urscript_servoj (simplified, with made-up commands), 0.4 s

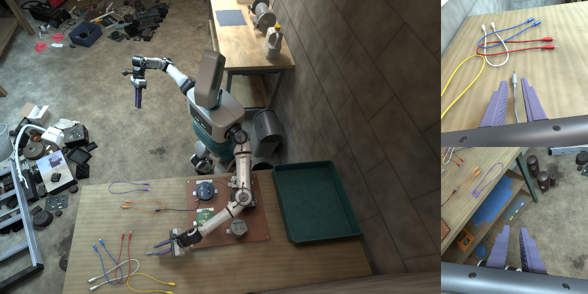R joints 147 104 -107 124 -70 94 -145, 354 -364 270, 45 36 -82, 1 -91 -40, 20. L joints 70 54 -84 62 -60 28 -44, 714 368 48, 73 -37 -58, -45 -89 0, 26. Torso joints 376. Base. Camera 625 666 1411, -37 -37 -86, -77 63 6
right: servoj([2.5738, 1.8128, -1.8755, 2.1683, -1.2160, 1.6437, -2.5266])
right: rq_move(215)
left: servoj([1.2248, 0.9441, -1.4635, 1.0741, -1.0500, 0.4805, -0.7662])
left: rq_move(203)
set_torso([0.376])
set_base([0.000, 0.000, 0.0000])

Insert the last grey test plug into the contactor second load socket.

right: servoj([2.5743, 1.8137, -1.8748, 2.1692, -1.2155, 1.6443, -2.5263])
left: servoj([1.1744, 0.7445, -1.3416, 0.7545, -0.9496, 0.6038, -1.0150])
set_base([0.000, 0.000, 0.0004])
